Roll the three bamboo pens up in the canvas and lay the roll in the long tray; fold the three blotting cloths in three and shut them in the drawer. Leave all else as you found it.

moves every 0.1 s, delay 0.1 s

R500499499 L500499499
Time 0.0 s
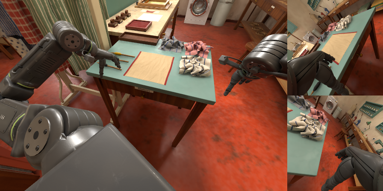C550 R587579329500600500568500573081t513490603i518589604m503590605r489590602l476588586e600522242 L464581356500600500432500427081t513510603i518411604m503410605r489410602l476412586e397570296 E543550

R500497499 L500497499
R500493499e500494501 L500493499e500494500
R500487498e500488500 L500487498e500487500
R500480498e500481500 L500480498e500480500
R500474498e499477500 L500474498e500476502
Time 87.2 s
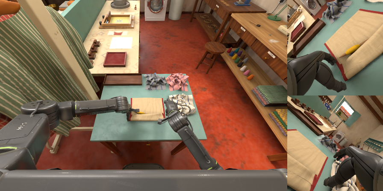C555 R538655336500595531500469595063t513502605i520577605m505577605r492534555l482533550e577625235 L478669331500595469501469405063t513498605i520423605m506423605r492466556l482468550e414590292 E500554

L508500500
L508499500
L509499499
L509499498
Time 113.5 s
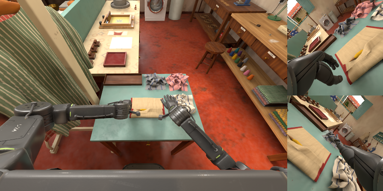C555 R538654334500599513499487599025t546587562i522621581m503629586r485621582l467603572e586620246 L479659335500600500500500400024t513479605i520443605m506442605r492466556l482468550e411590290 E500554

L510511505499500500500
L507510504i500499500
L505508502r500501500
Ll500501500
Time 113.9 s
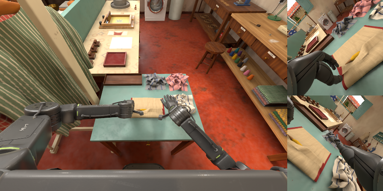C555 R538654334500599513499487599025t546587562i522621581m503629586r485621582l467603572e586620246 L483663337500600498500498400024t513479605i520443605m506443605r492466556l482467550e415592292 E500554

hold
hold
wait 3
L500503500499500500500
L500507500
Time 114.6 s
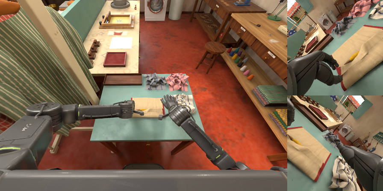C555 R538654334500599513499487599025t546587562i522621581m503629586r485621582l467603572e586620246 L484664337500600499500499400024t513479605i520442605m506443605r492467556l482468550e416593292 E500554

L500510500
L500511499499500500500
L499511499498500500500
L499511499e505501502
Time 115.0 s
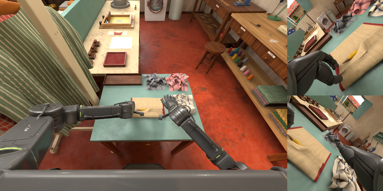C555 R538654334500599513499487599025t546587562i522621581m503629586r485621582l467603572e586620246 L484668337500600497500497400024t513479605i520442605m506443605r492467556l482468550e417594291 E500554

L499511500498500500500
L500510500
hold
L500503499
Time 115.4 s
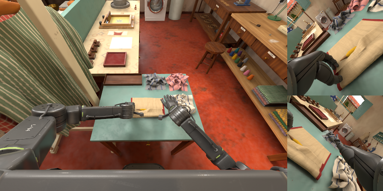C555 R538654334500599513499487599025t546587562i522621581m503629586r485621582l467603572e586620246 L483672338500600495500495400024t513479605i520442605m506443605r492467556l482468550e419595292 E500554

hold
hold
hold
L500500500501500500500t500494499i500502500m500502500
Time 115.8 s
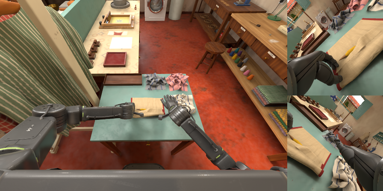C555 R538654334500599513499487599025t546587562i522621581m503629586r485621582l467603572e586620246 L483672338500600495500495400024t513479605i520442605m506443605r492467556l482468550e419595292 E500554

L499500501502500500500t501483495i499508498m499507497r500500498l501499498
L499500502t502474490i498513496m499512495
L499500503503500500500t503474489i498514496m499513495r500500497
L500499503503500500500t502484493i499509497l500500498
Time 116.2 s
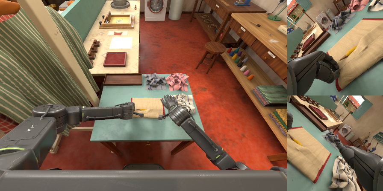C555 R538654334500599513499487599025t546587562i522621581m503629586r485621582l467603572e586620246 L483672338500600496500496400003t514464601i519450604m505449603r492467554l482467549e419595291 E500554

L500499503503500500500i499508497m500506498r500500498
Lt502488495i499510497m500507498r500500498l500500498
Lt502488494m500508497r500500498l501500498
Lt502487493i499511496m500508497r500500498
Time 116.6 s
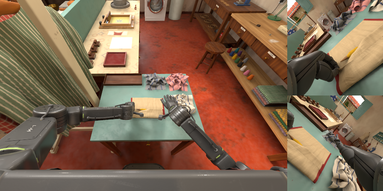C555 R538654334500599513499487599025t546587562i522621581m503629586r485621582l467603572e586620246 L483672340500600499500499400000t513458599i519452604m505454602r492467552l482467546e419596291 E500554

Lt502486492i498512495m500509496r500500498l500500498
Lr500500498
Lt502485492m499509496r500499498l500500498
Ll500499499
Ll500499499
Li499513495m499510495r499499499
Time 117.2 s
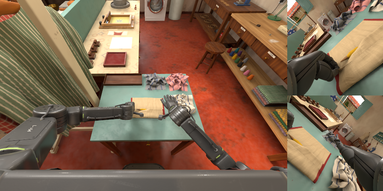C555 R538654334500599513499487599025t546587562i522621581m503629586r485621582l467603572e586620246 L483672340500600499500499400000t513458600i518452604m506454603r492466548l482466543e419596291 E500554

Ll500499499
Lt503484492
Lm498510495r500499499
Lt502483491i497513495
Lm498511494r500499500
Lt502483490i497514494r500499500
Lt502482490m498511494
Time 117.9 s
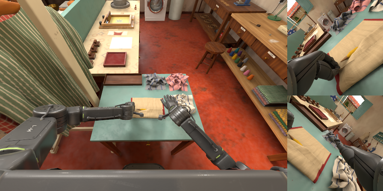C555 R538654334500599513499487599025t546587562i522621581m503629586r485621582l467603572e586620246 L483672340500600499500499400000t514458601i520453605m506455604r492465547l482465543e419596291 E500554

hold
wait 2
L500498498
L501496497i495514494
L501493496m497511494
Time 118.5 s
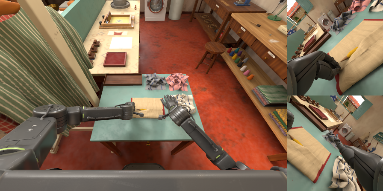C555 R538654334500599513499487599025t546587562i522621581m503629586r485621582l467603572e586620246 L483672339500600499500499400000t516459601i522453605m507456604r492464547l482465543e419596291 E500554

L500492496
L500491495i498515493
L500491495
L500490495
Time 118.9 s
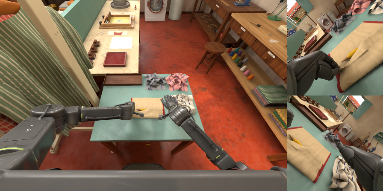C555 R538654334500599513499487599025t546587562i522621581m503629586r485621582l467603572e586620246 L484670338500600499500499400000t514459601i519453606m507456604r492464547l482465543e418595291 E500554

L500490496t502481489
L499490496
L499490496
L499490496
